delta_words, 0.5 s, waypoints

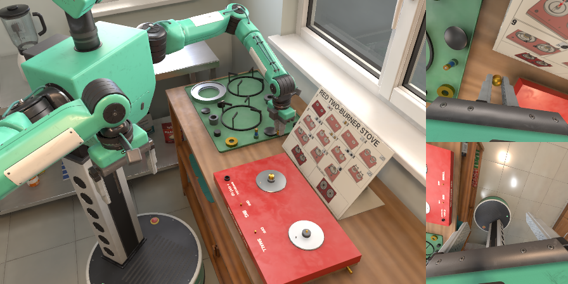R -214 573 550, 0 100 1, -73 0 -69, 110. L 212 935 1150, 0 100 0, 50 0 -86, 18. Base. Camera 1055, -4 65 76, 100 6 0

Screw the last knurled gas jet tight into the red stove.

R right 0 L right 10 up 20 near 187 ccw 23 close 18 B500500500
